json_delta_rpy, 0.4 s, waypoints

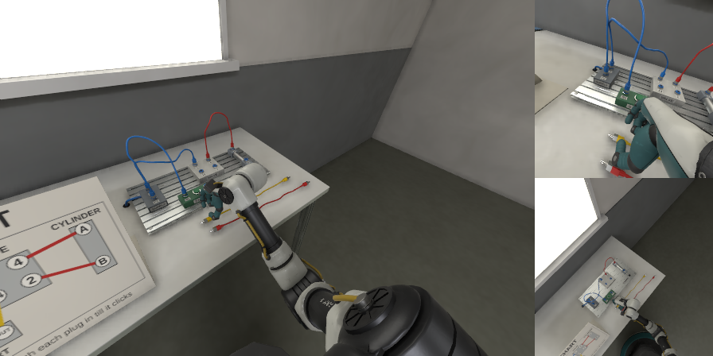R 537 -220 43, 1 40 -92, 100 -2 1, 18, tips 17 24 107, 17 70 107, 6 43 74, -10 40 66, -21 39 59. Base. Head -41 36. Camera 112 -61 565, 55 -53 -65, -65 -76 7

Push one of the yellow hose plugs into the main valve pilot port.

{"arm": {"position": {"x": 1.2, "y": 0.6, "z": -15.3}, "rotation": {"roll": -0.9, "pitch": 0.3, "yaw": 0.0}, "thumb": {"thumb_x": 0.0, "thumb_y": 0.1, "thumb_z": 0.0}, "index": {"index_x": 0.0, "index_y": 0.0, "index_z": -0.1}, "middle": {"middle_x": 0.0, "middle_y": 0.0, "middle_z": 0.1}, "ring": {"ring_x": 0.0, "ring_y": 0.0, "ring_z": 0.2}, "little": {"little_x": 0.3, "little_y": 0.0, "little_z": 0.0}}}
